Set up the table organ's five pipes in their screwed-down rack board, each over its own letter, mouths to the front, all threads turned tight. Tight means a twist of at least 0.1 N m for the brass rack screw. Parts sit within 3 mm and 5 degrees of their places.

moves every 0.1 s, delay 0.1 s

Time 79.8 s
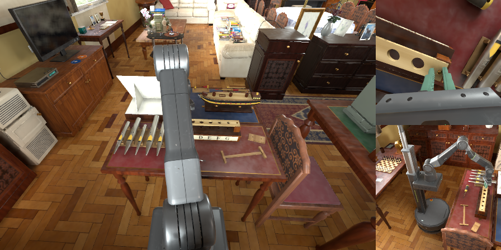C543 R496673443500600499415500447017e490553373 E500543

R500499499501444500500
R500499499500443500500
R500499499500442500500
R500499499500442500500
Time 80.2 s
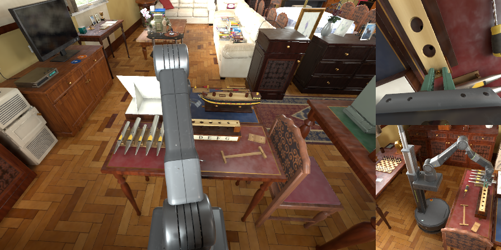C543 R496673443501600500487500401017e490553373 E500543

R500499499500442500500
R500499499500442500500
R501499499500442500500
R501499499500442500500
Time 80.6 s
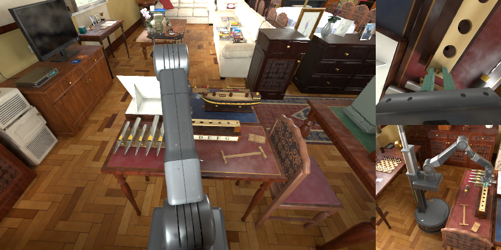C543 R496673443500600501569500427017e490553373 E500543

R500500499500442500500
R500500499500442500500
R500499499500443500500
R500499499500443500500
